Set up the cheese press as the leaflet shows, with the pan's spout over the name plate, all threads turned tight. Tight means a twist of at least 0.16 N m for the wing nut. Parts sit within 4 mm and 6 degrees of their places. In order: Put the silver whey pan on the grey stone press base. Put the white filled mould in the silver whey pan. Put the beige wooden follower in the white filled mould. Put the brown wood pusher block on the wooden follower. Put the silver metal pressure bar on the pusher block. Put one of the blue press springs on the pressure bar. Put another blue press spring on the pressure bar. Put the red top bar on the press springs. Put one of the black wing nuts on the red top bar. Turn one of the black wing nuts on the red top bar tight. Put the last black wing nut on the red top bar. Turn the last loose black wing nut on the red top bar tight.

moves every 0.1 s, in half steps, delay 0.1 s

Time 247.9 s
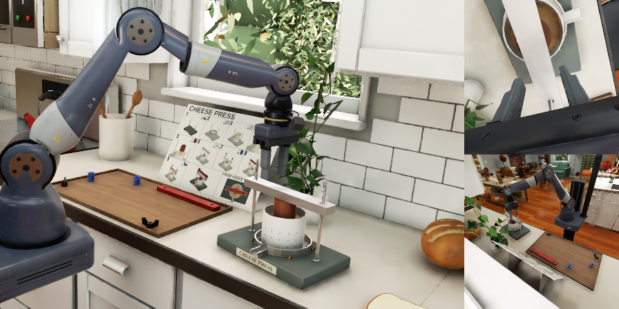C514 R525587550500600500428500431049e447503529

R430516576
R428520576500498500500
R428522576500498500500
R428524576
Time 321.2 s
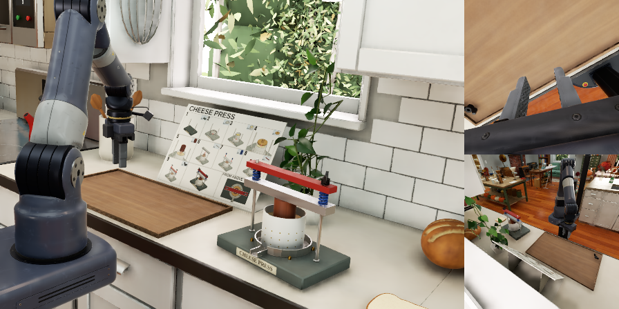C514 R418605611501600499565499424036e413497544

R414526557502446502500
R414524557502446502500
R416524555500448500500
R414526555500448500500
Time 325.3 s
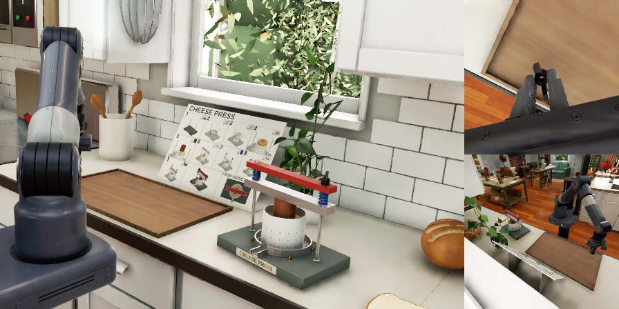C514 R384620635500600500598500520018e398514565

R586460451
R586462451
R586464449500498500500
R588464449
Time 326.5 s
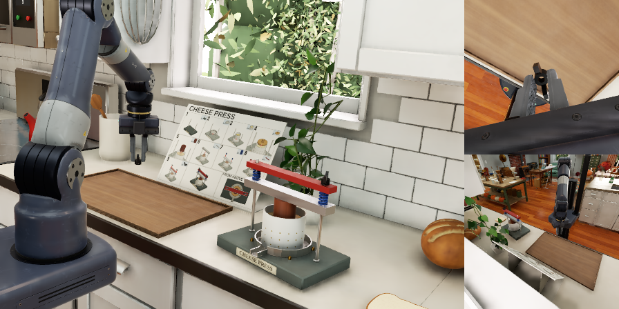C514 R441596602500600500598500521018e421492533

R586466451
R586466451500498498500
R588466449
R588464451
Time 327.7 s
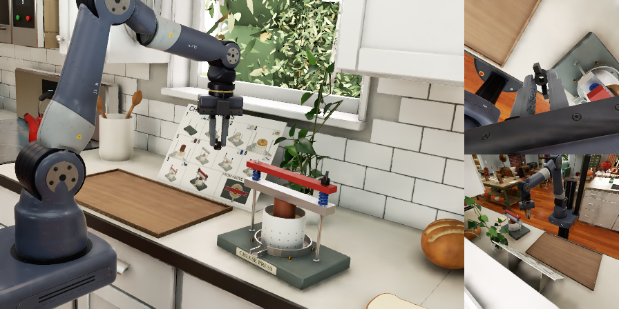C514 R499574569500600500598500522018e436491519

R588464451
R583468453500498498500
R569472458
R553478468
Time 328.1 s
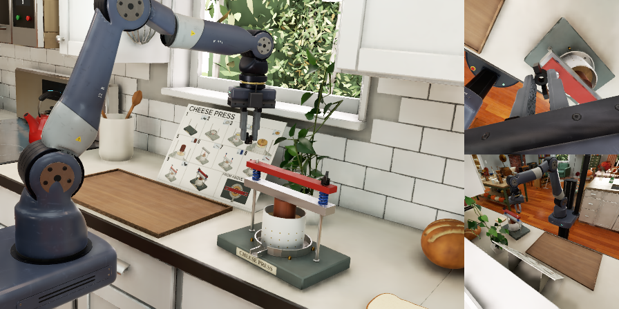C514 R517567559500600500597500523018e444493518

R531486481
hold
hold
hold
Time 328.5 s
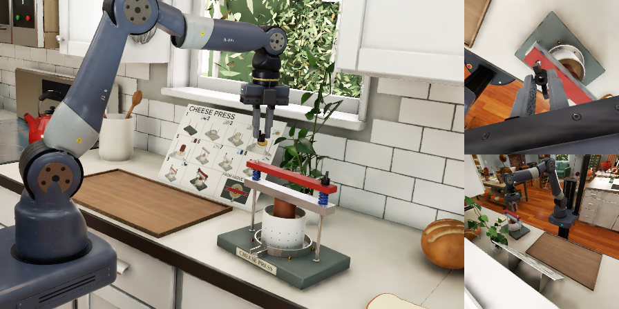C514 R521565557500600500597500523018e446494518

hold
hold
R498500500
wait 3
R496518496
R492536492
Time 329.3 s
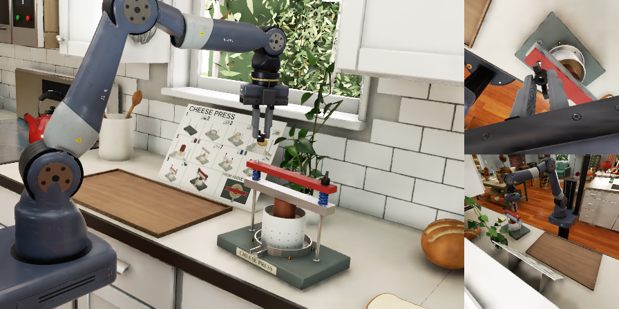C514 R520567557500600500597500523018e446494518

R494544492
R496540496
R498524498
hold
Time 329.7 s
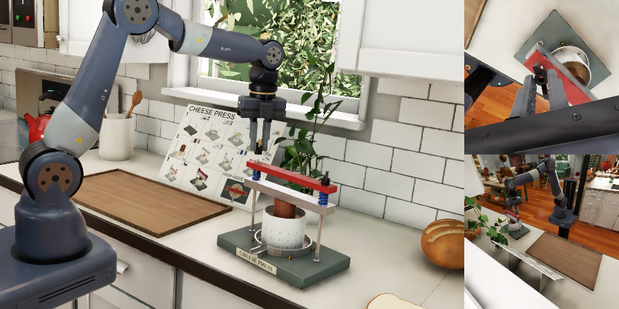C514 R520575556500600500597500523018e447495518

hold
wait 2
R498502498
R498506498
R500508498
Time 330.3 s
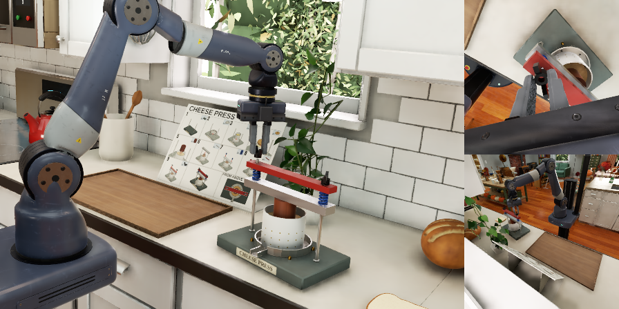C514 R519575556500600500597500523018e447495518

R500510500
R498508500
R498504498
hold
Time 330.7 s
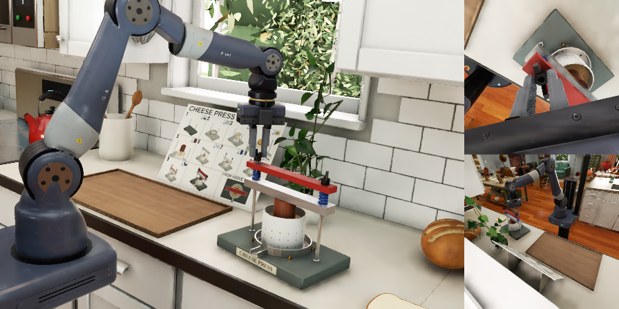C514 R520577556500600500597500523018e447495518

hold
R498502498500538502500
R498502498500574502500
R498502498500586500500
R500502498500590500500
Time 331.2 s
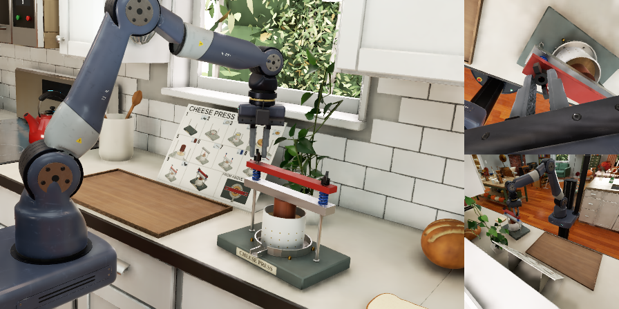C514 R520577556500600500599500488018e447495518

R500500498500590500500
R500500498500590500500
R500500498500588500500
R500500498500586500500
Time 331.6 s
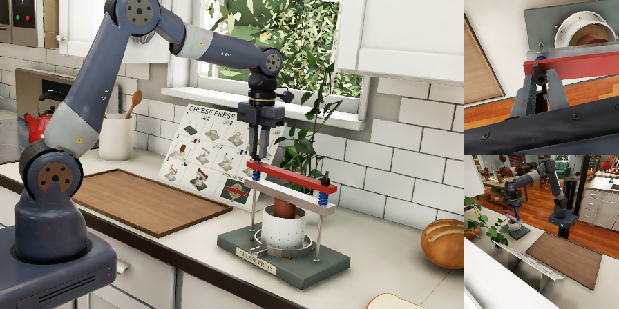C514 R519577556500600500563500422018e447495518

R500500498500588500500
R500500498500584500500
R500498498500552500500
R500494498
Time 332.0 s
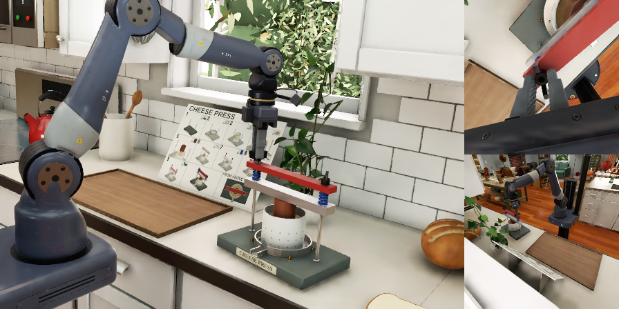C514 R519577556499600500513500401018e448495518

hold
hold
R498498498
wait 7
R498498498500500500540
R498498498500500500540
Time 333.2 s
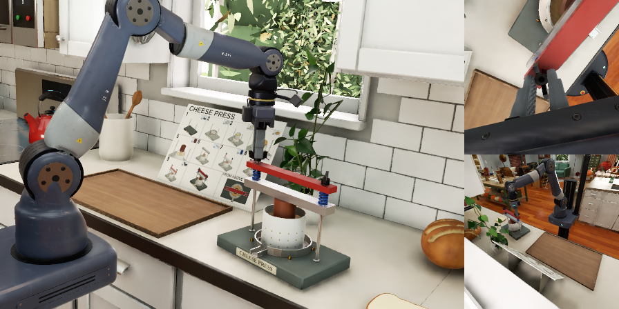C514 R519577556500600500512500401018e448495518

R498498498500500500540
R500500500500500500540
R500500500500500500533
hold
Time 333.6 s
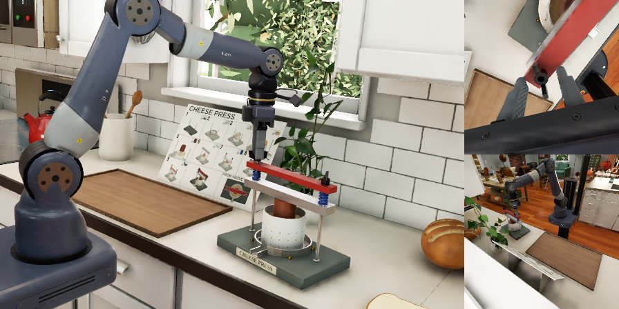C514 R519577556500600500512500401055e448495518

hold
hold
hold
hold
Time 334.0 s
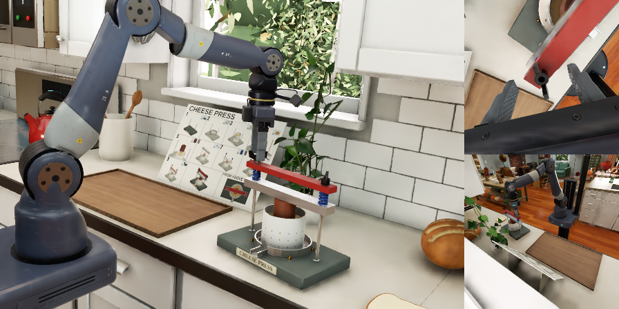C514 R519577556500600500512500401070e448495518

hold
R500496498
R502492498
R508488492
R519486483
R529492475
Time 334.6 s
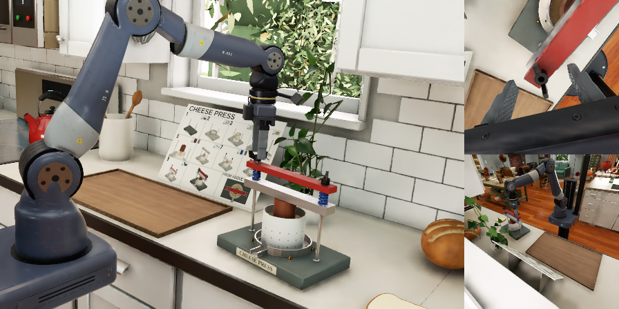C514 R522575554500600500512500401070e449495518

R535498469
R529498461
R515500452
R491498452
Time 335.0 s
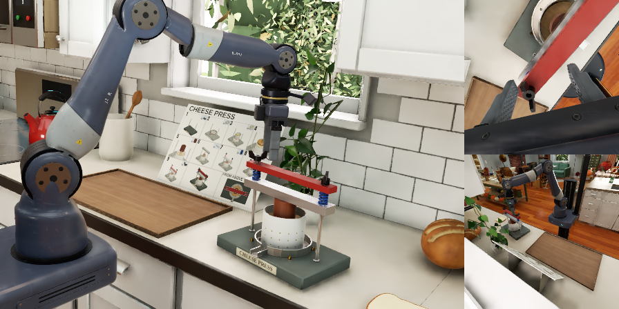C514 R528575546499600500512500401070e452496515

R471498455
R451498470
R442500490
R446500512
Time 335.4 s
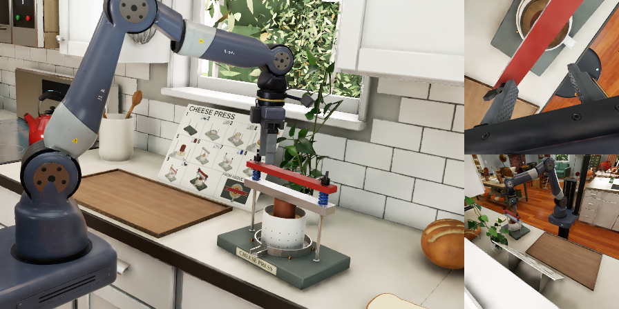C514 R520575540500600500512500401070e443492511

R459498533
R485500546
R509500548
R533500537
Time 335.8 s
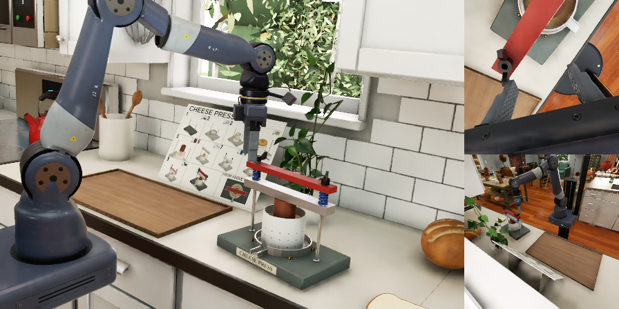C514 R514575547500600499512499401069e442492514

R549500522
R556500500
R553500480
R531500461
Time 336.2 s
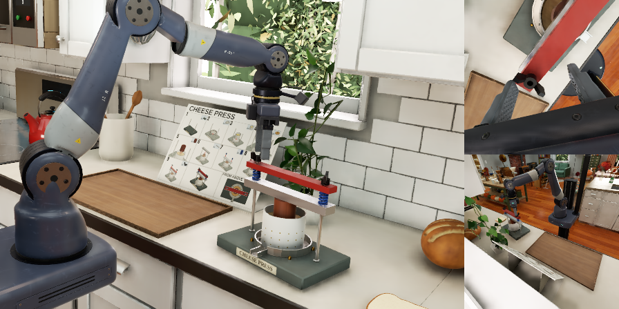C514 R526575550499600499512500401070e451496517

R507500452
R481498451
R461498461
R445498482
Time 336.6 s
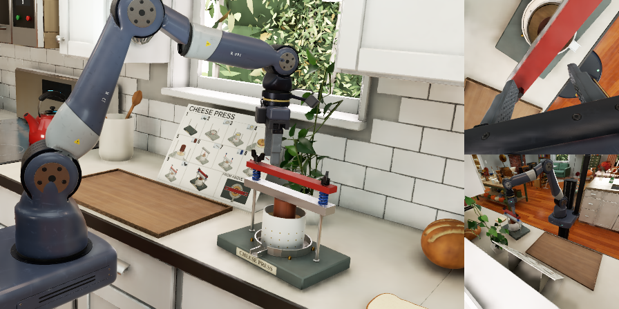C514 R525575541500600500512500401070e447494512

R442498502
R451500525
R471500541
R499500546
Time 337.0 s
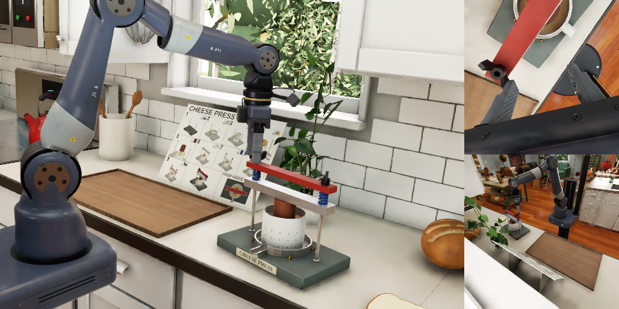C514 R514575544500600499512500401069e440491512

R523500543
R543500531
R554500512
R554500488
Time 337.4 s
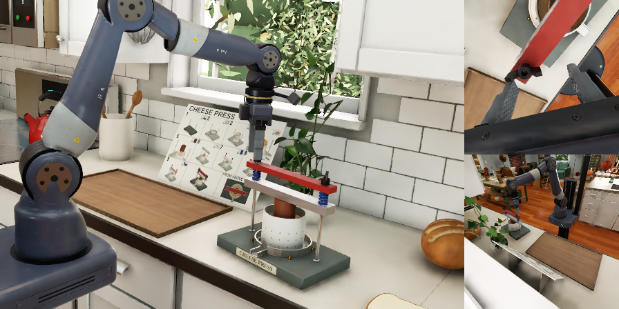C514 R522575552499600499512499401070e448495517

R543500467
R519498455
R493498452
R469500459
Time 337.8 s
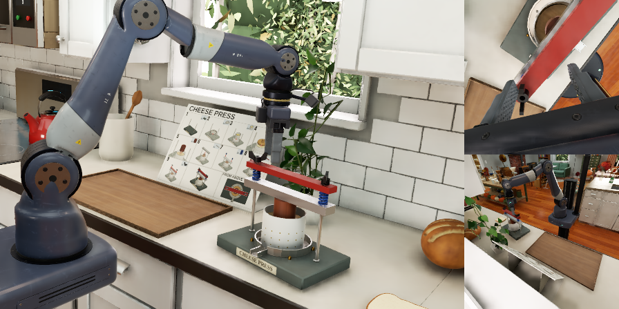C514 R527575544499600500512500401070e450495514

R451500470
R442498492
R446498514
R463498535
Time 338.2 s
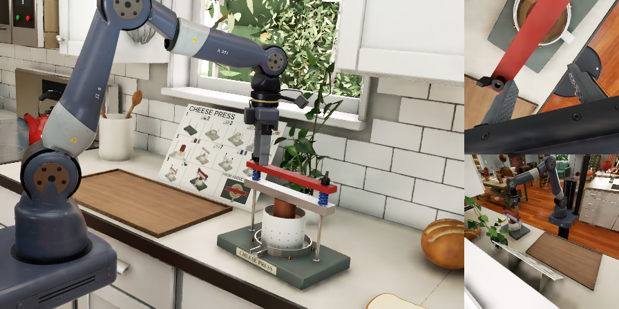C514 R516575541500600500512500401069e441491511

R485500546
R513500546
R535500537
R549500520
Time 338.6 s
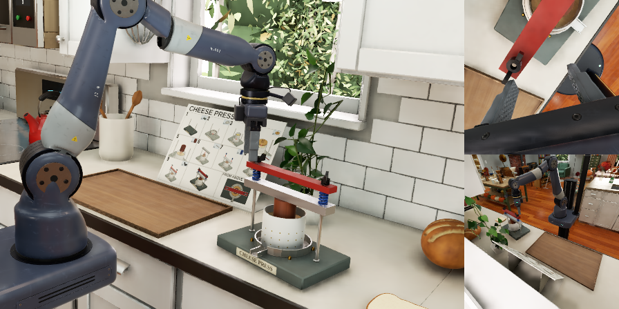C514 R518575551499600499512499401069e445493515

R556500500
R549500477
R531500459
R505500452
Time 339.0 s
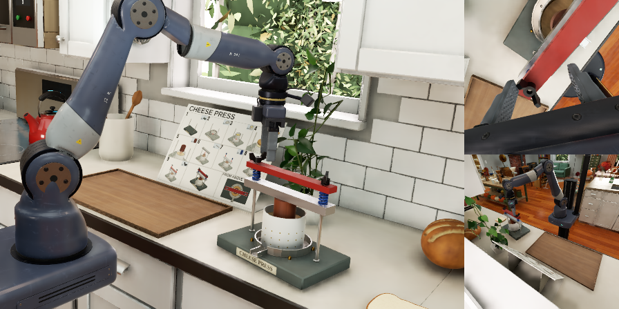C514 R527576547499600500513500401070e452496516

R481500453
R457498465
R443498480
R444498504
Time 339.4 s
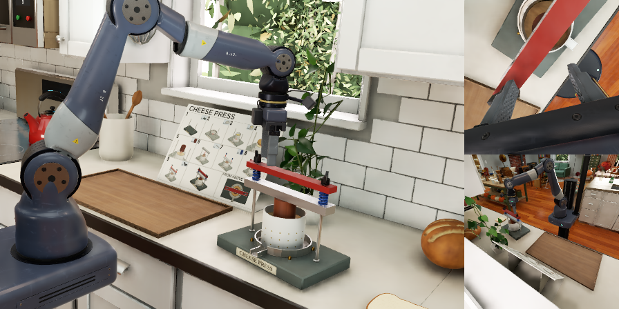C514 R520576540500600500512500401070e444492512

R453496519
R476488511
R496480504
R511484524
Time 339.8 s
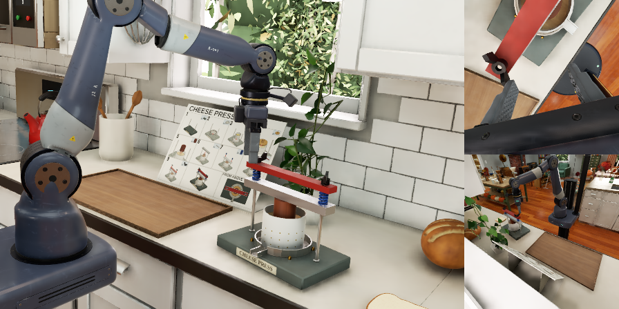C514 R514574542500600499512499401070e440491511

R520492551
R524498565
R520500559
R511500532
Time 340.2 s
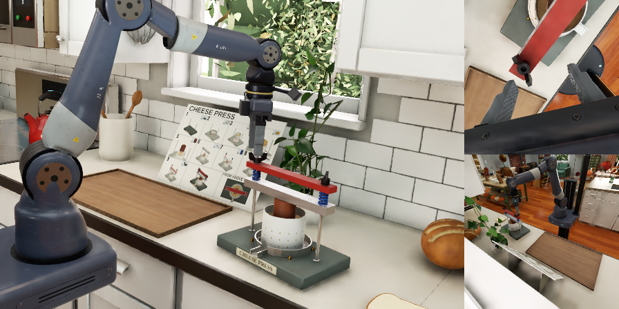C514 R519572555499600499512499401070e446494517

hold
R498498498
hold
R500500500502498500466
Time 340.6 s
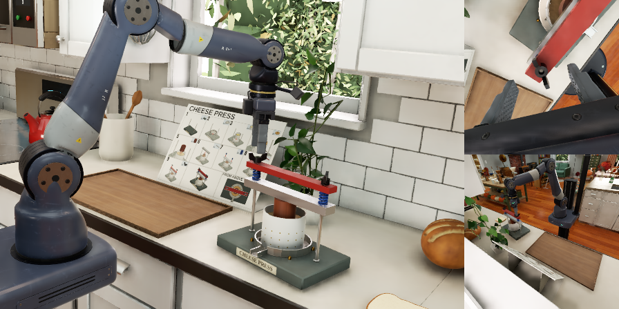C514 R519572556500600499512500401070e447495518

R500504498502492500500
R498510498500486500500
R498520498500484498500
R500526498500486498500
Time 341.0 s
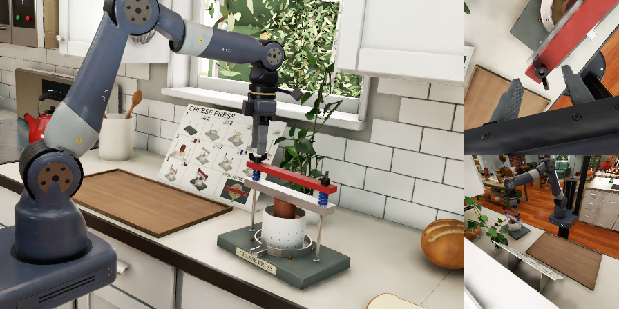C514 R519575556500600500521500402041e447495518

R500526498500492500500
R500524500
R498514500
hold
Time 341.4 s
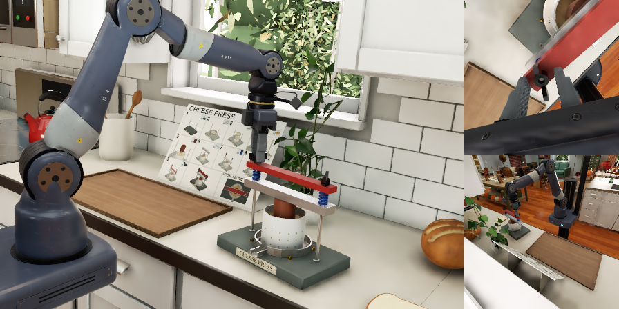C514 R520580556500600500525500403036e448495518

R498498498
hold
R500498498500500500464
hold
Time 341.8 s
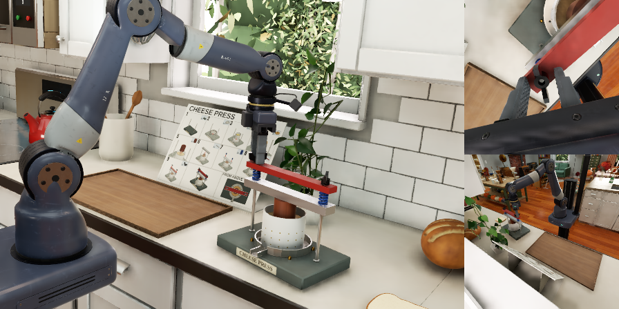C514 R519580556500600500525500403030e448495518

hold
hold
hold
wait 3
R498500498500544500500
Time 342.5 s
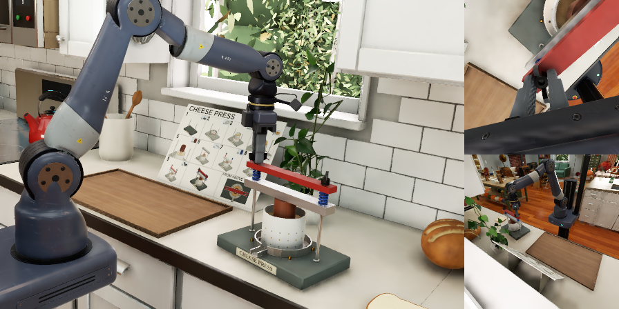C514 R519580556500600500525500403018e448495518

R498500498500588500500
R498500498500604500500
R498500498500606500500
R498500498500604500500
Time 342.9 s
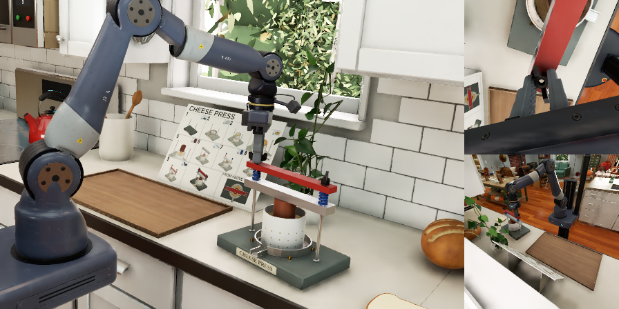C514 R519580556500600500463500407018e448495518

R498500498502606500500
R498500498502606500500
R498500498500602500500
R498500498500586500500
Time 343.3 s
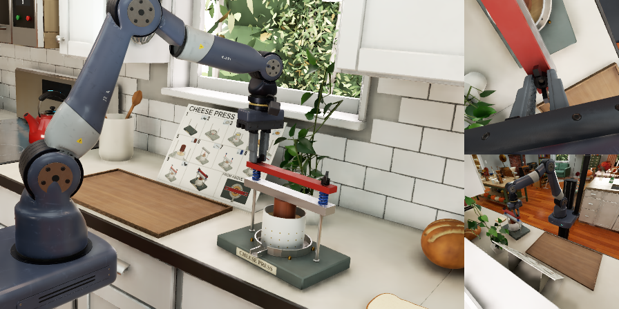C514 R519580556500600500407500462018e448495518

R498500498500570500500
R498500498500562500500
R498500498500556500500
R498498498500534500500
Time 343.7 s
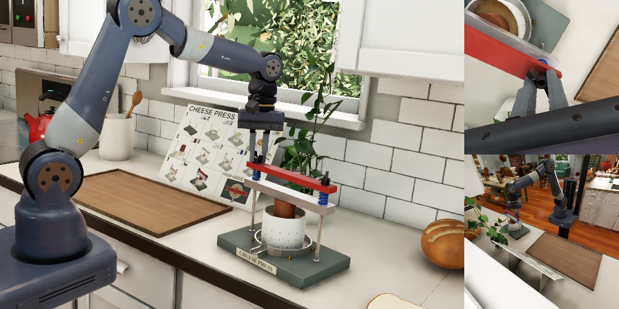C514 R520580556500600500401500514017e448495518

R498498498500514500500
hold
hold
R498498500500502500514
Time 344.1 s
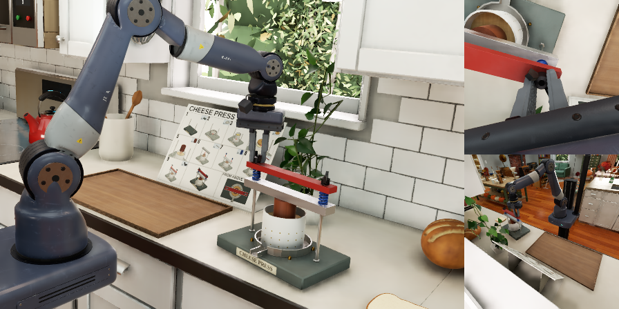C514 R520580556500600500403500523017e448495518

hold
hold
R500500498
hold
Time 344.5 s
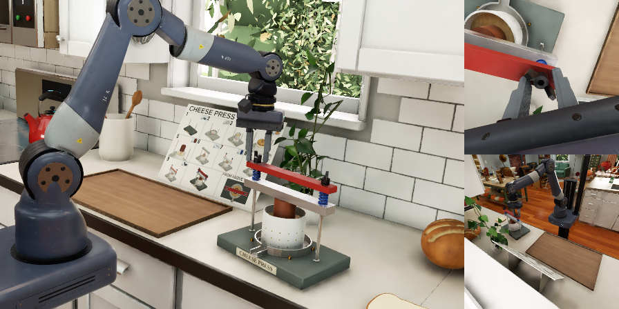C514 R519580556500600500403500524031e448495518

hold
hold
R498478498500500500540
R496456496500500500540
R486444484500500498540
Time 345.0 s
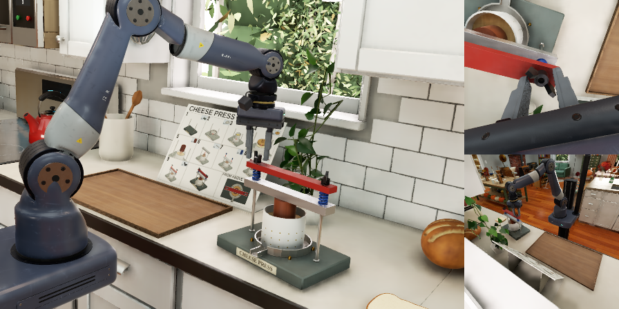C514 R519574555500600500403500524046e447495518

R473444465500500500538
R458458447500500500500
R448476436
R444486432
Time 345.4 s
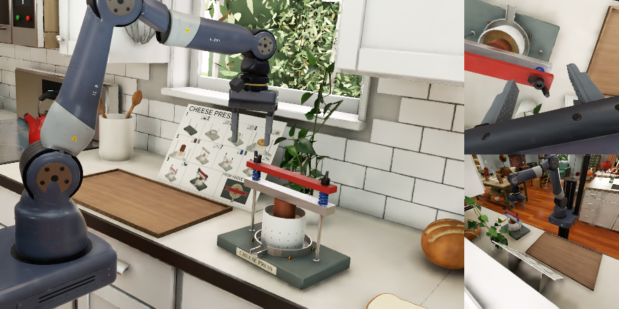C514 R511566545501600500403501524078e436489510

R448492434
R456494445
R465496459
R481498477
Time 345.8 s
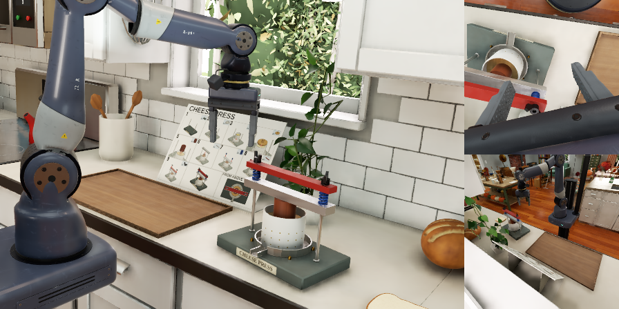C514 R500565533501600500403501524080e424486504

hold
hold
hold
hold
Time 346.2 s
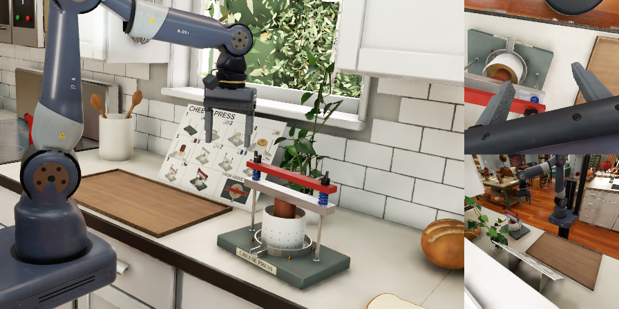C514 R500565533500600500403500524080e423486504

hold
hold
hold
hold
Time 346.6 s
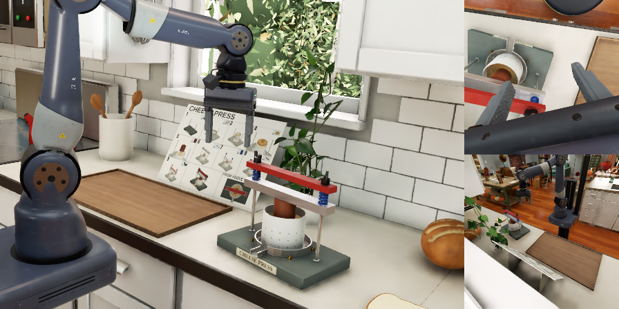C514 R500565533500600500403500524080e423486504

hold
hold
hold
hold
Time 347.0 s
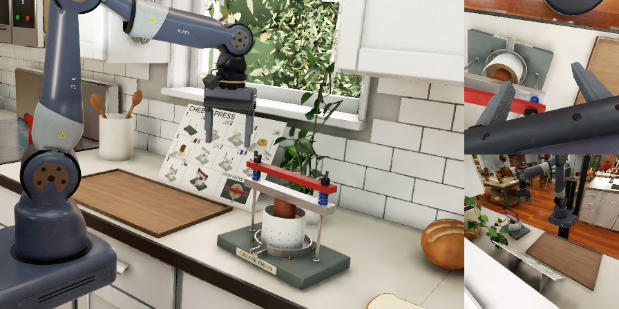C514 R500565533500600500403500524080e423486504

done
